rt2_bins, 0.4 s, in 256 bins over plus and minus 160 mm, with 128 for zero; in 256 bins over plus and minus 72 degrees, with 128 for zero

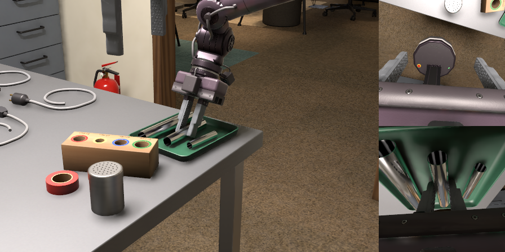R 595 -392 20, 12 49 -87, -97 23 0, 21. L 510 -48 312, 0 0 -100, 0 -100 0, 110. Camera 154 575 482, 38 -84 -39, -91 -41 0

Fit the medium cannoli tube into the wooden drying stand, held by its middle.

0 130 132 144 127 128 129 255 128 128 128 128 128 128 0
